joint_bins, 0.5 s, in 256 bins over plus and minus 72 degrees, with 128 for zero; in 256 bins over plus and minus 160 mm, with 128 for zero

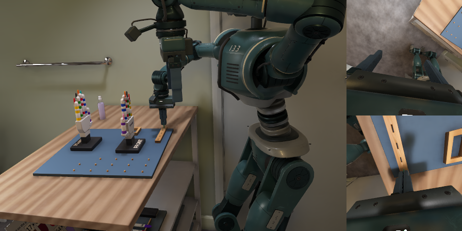R joints 80 72 -99 122 -103 76 -23, 358 -304 53, 0 -1 -100, 96 -26 0, 1. L joints -3 120 23 105 124 -99 25, 352 386 373, 0 0 -100, 0 -100 0, 110. Torso joints 438. Base. Camera 409 1105 552, -7 -95 -32, -99 9 -7

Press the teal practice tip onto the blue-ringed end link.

145 116 142 131 149 151 139 0 128 128 128 128 128 128 128 255 127 128 128 128
